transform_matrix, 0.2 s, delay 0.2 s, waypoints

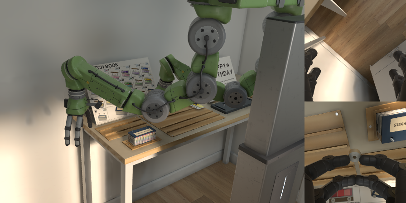R 443 79 108, 24 -3 -97, 13 99 0, 12, tips 18 -14 131, 18 14 130, -18 6 130, -18 -6 131. L 381 509 144, 0 0 -100, -72 69 0, 126, tips 18 72 147, 18 -72 147, -18 -71 147, -18 71 147. Base. Camera -585 902 711, 73 -56 -39, -59 -81 4
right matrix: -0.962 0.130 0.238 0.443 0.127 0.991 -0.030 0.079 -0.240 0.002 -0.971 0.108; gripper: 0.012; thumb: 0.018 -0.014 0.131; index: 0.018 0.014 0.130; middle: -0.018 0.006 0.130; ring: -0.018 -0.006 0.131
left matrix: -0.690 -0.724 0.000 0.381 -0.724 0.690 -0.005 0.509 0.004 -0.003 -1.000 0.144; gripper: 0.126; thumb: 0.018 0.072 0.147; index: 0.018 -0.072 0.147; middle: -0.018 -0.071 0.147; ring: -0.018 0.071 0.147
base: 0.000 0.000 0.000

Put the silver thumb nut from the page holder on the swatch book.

right matrix: -0.876 -0.431 0.218 0.440 -0.419 0.902 0.102 0.083 -0.241 -0.002 -0.971 0.109; gripper: 0.000; thumb: 0.018 -0.010 0.128; index: 0.018 0.007 0.127; middle: -0.018 -0.001 0.126; ring: -0.018 0.001 0.127
left matrix: -0.697 -0.717 -0.002 0.381 -0.717 0.697 -0.004 0.509 0.005 -0.001 -1.000 0.144
